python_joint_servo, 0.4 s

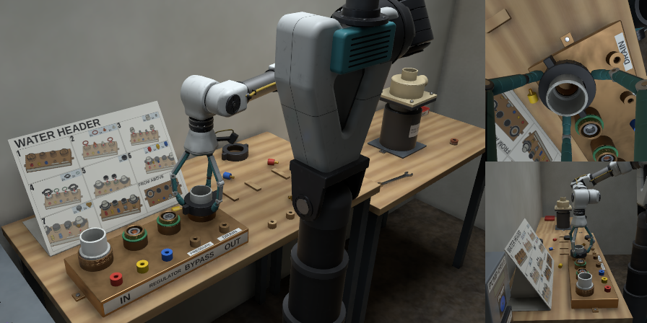R joints 62 25 -96 124 59 -89 -23, 375 37 91, 1 2 -100, -55 83 2, 84, tips 0 -47 199, 43 26 199, -42 25 199. Torso joints 499. Base. Camera -527 676 787, 67 -58 -47, -65 -76 1
arm.servo_j([1.091, 0.431, -1.669, 2.157, 1.030, -1.552, -0.406])
arm.gripper.move(0.084)
arm.move_thumb(0.000, -0.047, 0.199)
arm.move_index(0.043, 0.026, 0.199)
arm.move_middle(-0.042, 0.025, 0.199)
torso.move(0.499)
base.move(0.000, 0.000, 0.000)

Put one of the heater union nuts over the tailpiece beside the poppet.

arm.servo_j([0.912, 0.408, -1.518, 2.155, 0.914, -1.711, 0.581])
arm.gripper.move(0.069)
arm.move_thumb(0.000, -0.035, 0.198)
arm.move_index(0.022, 0.015, 0.196)
arm.move_middle(-0.022, 0.014, 0.196)
